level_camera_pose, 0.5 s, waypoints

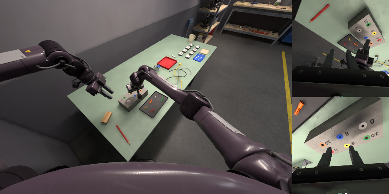R -89 568 503, -17 91 38, -91 0 -42, 45. L -199 424 350, 49 87 -1, -2 2 100, 30. Camera 696, 0 79 62, 100 0 0
R478642376483591538409500458045 L450606337549587499498502600030

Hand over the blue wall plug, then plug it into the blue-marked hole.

R478634374483591538409500458045
